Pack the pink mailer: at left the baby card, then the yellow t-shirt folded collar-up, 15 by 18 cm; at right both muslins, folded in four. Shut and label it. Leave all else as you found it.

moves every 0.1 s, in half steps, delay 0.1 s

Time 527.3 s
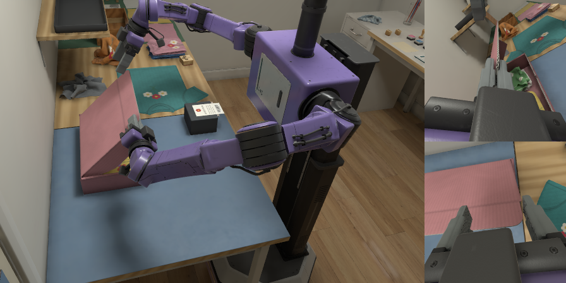C539 R429647520453587484468500595080e494631596 L455662468470500596564574520007e535615389

R448506456503500493500e459500439 L517524505497500513500
R450514457503502495503 L515522503496500511500
R449522459503502495500 L515522503496500511500
R449532461501502496500 L513522503498502509500
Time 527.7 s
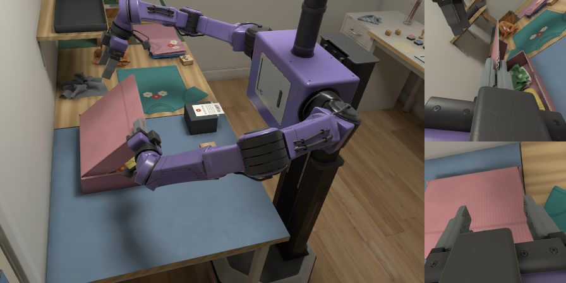C539 R420649512457589486468500595083e486631584 L458666469470500595558579518007e535617387

R450540463501502496500 L513522503498502509500
R452548465e479520449 L513522503498500511500
R452552465502502498500 L513522503496500511500
R455556468500502498500 L513522503496500511500
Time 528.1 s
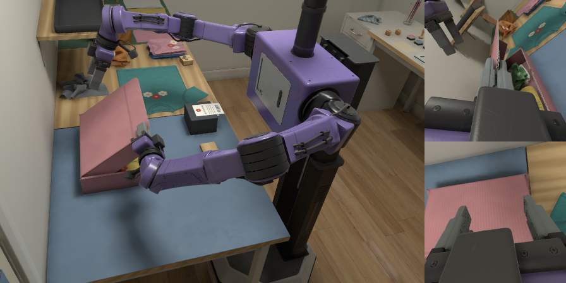C539 R411657505460591487469500595083e482633575 L460670469470499596553583517007e536619386

R458556472500504498500 L511520504496500509500
R459556478 L511520504498500509500
R461556481502502500500 L511522504498500509500
R464560485e495524466 L511522504498500509500
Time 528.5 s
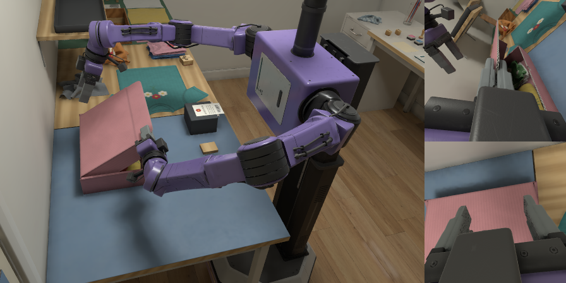C539 R404667500461592488471500596083e480635567 L462673470470500596547587515007e536622385

R464566485500500500500e494530462 L511524504496500511500
R465570487500500500500 L511524504496500511500
R467574486 L511526502496500511500
R469572488500500500500 L509524502496500511500
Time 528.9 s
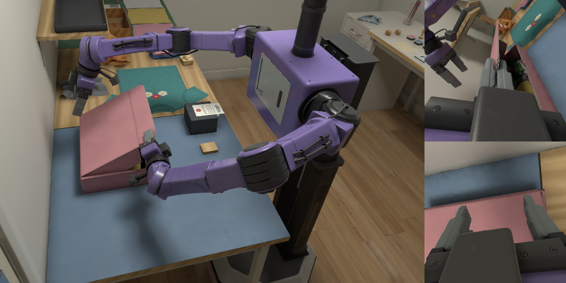C539 R398679498462592489471500596083e479640560 L464677471470500596541590513007e536625384

R474568491 L509522502498500509500
R478556492 L507518503497500507500
R485542495500500500500 L504514501499500504500
R491524498 L502510502499500504500
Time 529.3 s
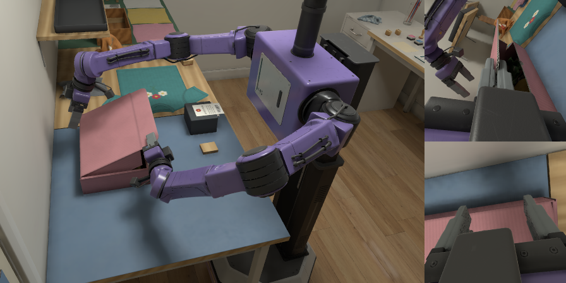C539 R394690496463592489471500596083e479643555 L466681471471500596536592511007e536627384

R496512499
hold
hold
hold
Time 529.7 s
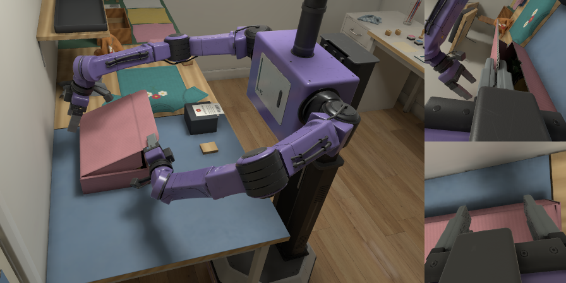C539 R393691496463592489471500596083e479643554 L466681471471500596535593511007e536628384

hold
hold
hold
R498502500
L500500500
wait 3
R501512496e503512495
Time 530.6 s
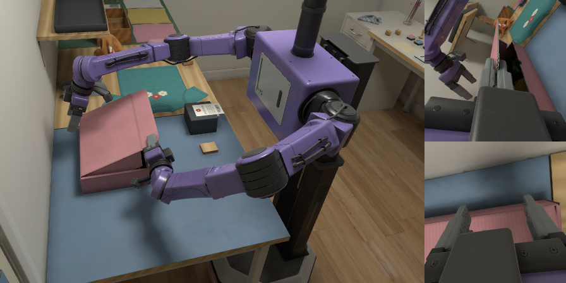C539 R393691496463592489471500596083e479643554 L466681471471500596535593511007e536628384

R502528489
R505546485
R505552483
R503552487
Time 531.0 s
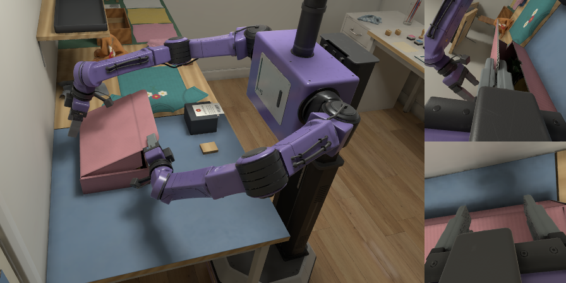C539 R393698494463592489471500596083e480646552 L466681471471500596535593511007e536628384

R498544490 L502502500498500502500
R498538492 L502502502497500507500
R499532494 L504504501496500511500
R497522496 L504506501495500515500
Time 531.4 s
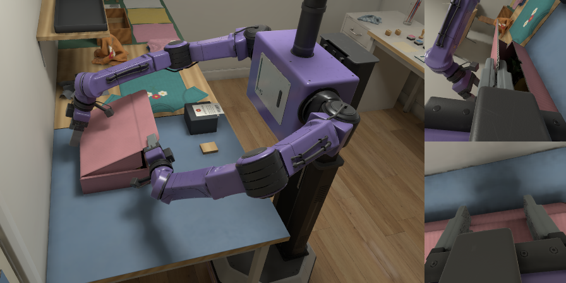C539 R393706492463592489471500596083e480648549 L466682471471500596532594510007e537628384

R498514498 L504506501496500519500
R500506498 L502508502493500524500e498502502
L502510500491500528500e496506503
Re502506500 L502512500490500533500e498506502
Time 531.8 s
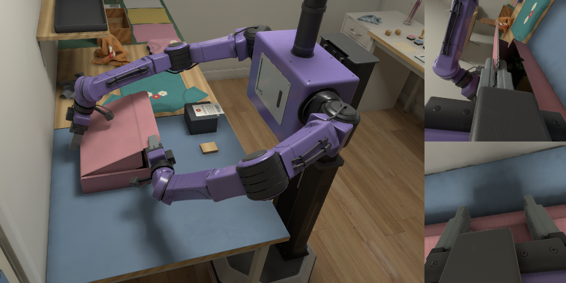C539 R393707492463592489471500596083e481649548 L467683471471500596519598506007e537629384

L502512500489500535500e496510503
R500500500 L500512500489500535500e497502505
R500500500500500500503 L498512500487500535500e496504503
R500500500500500500503 L498512500489500535500e498510502
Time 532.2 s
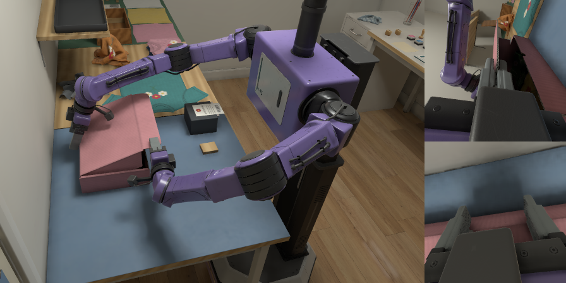C539 R393707492463592489471500596085e481649548 L467685471471500596499600500007e536630385

L498512500489498535500e496508503
L498510500489498535500e495506505
L496510501489498535500e495506505
L496510499489500535500e498510502
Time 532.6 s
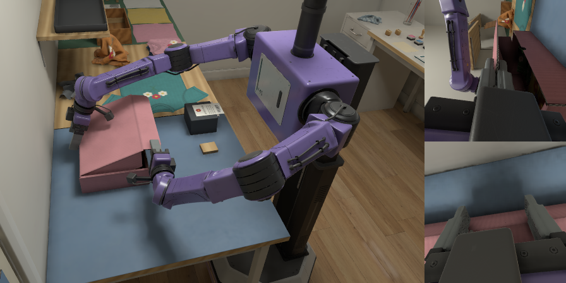C539 R393707492463592489471500596086e481649547 L467687471471500596479597494007e535631385

L496512499489500535500e497506505
L496512499489500535500e493506507
L496512499489498535500e493504507
L494512499489498535500e498512502
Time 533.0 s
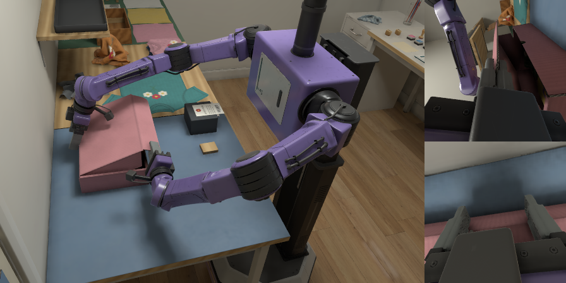C539 R393707492463592489471500596086e481649547 L466690471471499596459591488007e534632387

L491510498487498537500e495510505
L491510498488500539500e492506510
L491510498488498541500
L491508498489498537500
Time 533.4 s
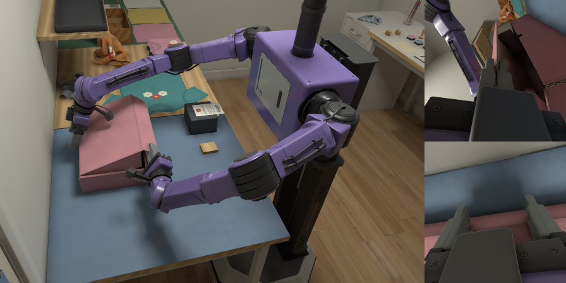C539 R393707492463592489471500596086e481649547 L465691471471500596440578482007e533634388

L494506499491498528500e497504505
L496502499493500518500
hold
hold
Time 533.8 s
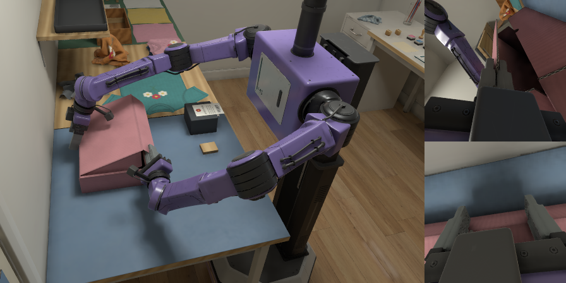C539 R393707492463592489471500596086e481649547 L464692471471500596431569479007e533634389

L500500500
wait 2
L498502500497500507500
L496504499497500513500
L494504499492500522500e495506505
L493506497491498528500e493502507
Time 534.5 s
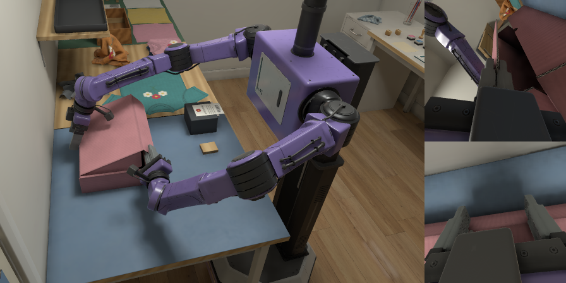C539 R393707492463592489471500596086e481649547 L463693470471500596427565478007e532635389

L491506498490498531500
L491504498490500531500
L491504498490500531500
L491504498491500528500
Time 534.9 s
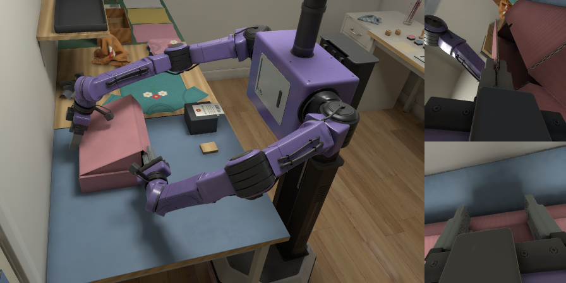C539 R393707492463592489471500596086e481649547 L462694470471500596417549475007e532635390

L494504499493500524500
L496502499494500520500
hold
L498500500
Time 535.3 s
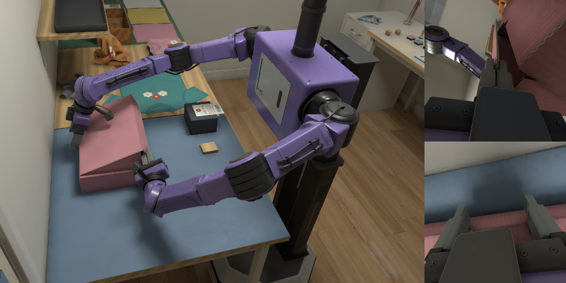C539 R393707492463592489471500596086e481649548 L461694470471499596412538473007e532637390

hold
hold
L502498500501500496500
L504498501504500489509
L507496503508500478500
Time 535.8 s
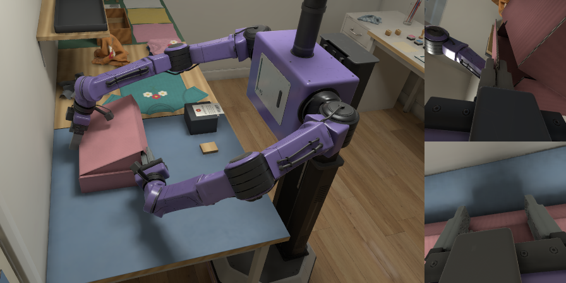C539 R393707492463592489471500596086e481649547 L461694470471500596413542474007e532636390

L509494504508500470517
L509494504510500467500
L509494502510500467508
L509494502510500469500
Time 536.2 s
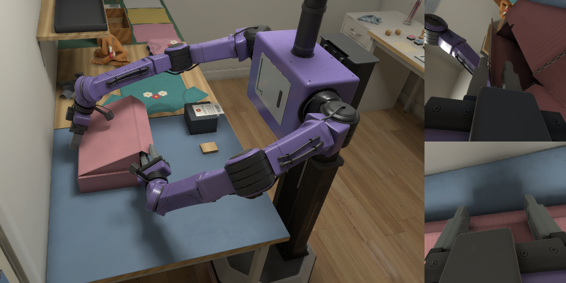C539 R393707492463592489471500596086e481649547 L463693470471500596422559477032e531634390

L508494500509500472504
L508496500507500476500
L506496499505500483500
hold
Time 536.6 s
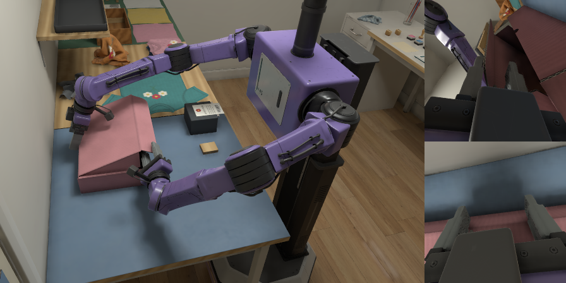C539 R393707492463592489471500596086e481649548 L464692470471500596433571480036e531632390

hold
hold
L502498500501500496504
L504498497504500491510
L507496494505500485500
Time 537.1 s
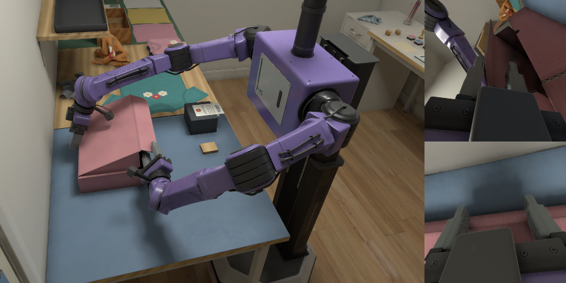C539 R393707492463592489471500596086e481649548 L464692470471500596435573480046e531631390

L508494490507500482500
L509494484505500483500
L510496478505500485500
L514498467503500487500
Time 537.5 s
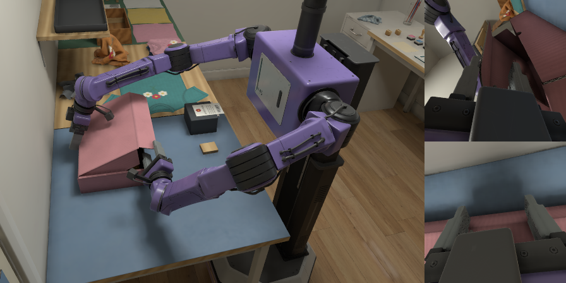C539 R393707492463592489471500596086e481649548 L466691468471500596443580483046e532629389

L516496460504500489500
L514496460503500493500
L512498467503500495500
L507498482
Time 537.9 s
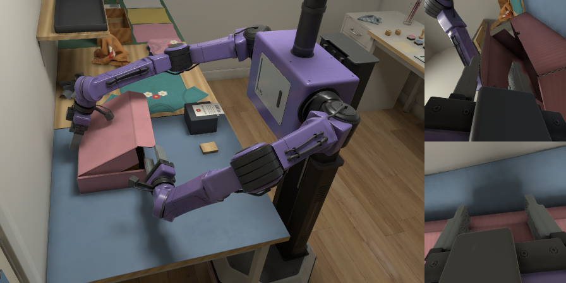C539 R393707492463592489471500596086e481649547 L468690461470500595448584484046e535627386

L502500491500500498500
hold
L500500500
hold
